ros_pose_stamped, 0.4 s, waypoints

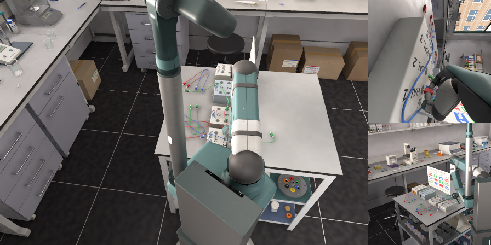R 428 238 73, 75 -10 -65, 18 98 6, 2, tips 17 34 106, 18 57 108, 7 46 62. Base. Camera -366 -159 1173, 46 45 -76, 66 -75 -5
pose: {position: {x: 0.4277, y: 0.2379, z: 0.0732}, orientation: {x: 0.096, y: 0.904, z: -0.012, w: 0.416}}
gripper: {position: 0.0018}
thumb: {thumb_x: 0.0173, thumb_y: 0.0344, thumb_z: 0.1065}
index: {index_x: 0.0184, index_y: 0.0568, index_z: 0.1083}
middle: {middle_x: 0.0065, middle_y: 0.0456, middle_z: 0.0624}
base: {forward: 0.0000, left: 0.0000, turn_left: 0.000}

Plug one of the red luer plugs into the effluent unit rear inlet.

pose: {position: {x: 0.4262, y: 0.2366, z: 0.0672}, orientation: {x: 0.095, y: 0.904, z: -0.013, w: 0.416}}
gripper: {position: 0.0000}
thumb: {thumb_x: 0.0192, thumb_y: 0.0511, thumb_z: 0.0967}
index: {index_x: 0.0225, index_y: 0.0398, index_z: 0.0965}
middle: {middle_x: 0.0066, middle_y: 0.0446, middle_z: 0.0633}
base: {forward: 0.0000, left: 0.0000, turn_left: -0.001}
